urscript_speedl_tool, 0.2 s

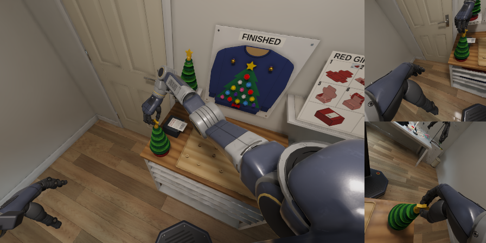R -137 570 481, 0 100 0, -74 0 -67, 10, tips 15 35 124, 24 58 125, 7 62 125, -10 40 66, -22 39 59. L -362 489 98, 24 97 9, 37 0 -93, 96, tips 15 12 123, 21 -106 124, 4 -106 125, -13 -107 122, -28 -104 102. Base. Head -22 50. Camera 855, 0 77 64, 100 0 0

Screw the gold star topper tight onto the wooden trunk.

speedl(in_tool([0.000, 0.000, 0.000, 0.00, 0.00, 0.00]), a=5) # right
rq_move(239) # right
set_thumb([0.000, -0.001, 0.000]) # right
set_index([0.000, -0.012, 0.000]) # right
set_middle([0.000, 0.000, 0.000]) # right
set_ring([0.000, 0.000, 0.000]) # right
set_little([0.000, 0.000, 0.000]) # right
speedl(in_tool([0.000, 0.000, 0.000, 0.00, 0.00, 0.00]), a=5) # left
rq_move(0) # left
set_thumb([0.000, 0.000, 0.000]) # left
set_index([0.000, 0.000, 0.000]) # left
set_middle([0.000, 0.000, 0.000]) # left
set_ring([0.000, 0.000, 0.000]) # left
set_little([0.000, 0.000, 0.000]) # left
set_base([0.000, 0.000, 0.00])
set_head([0.00, 0.00])
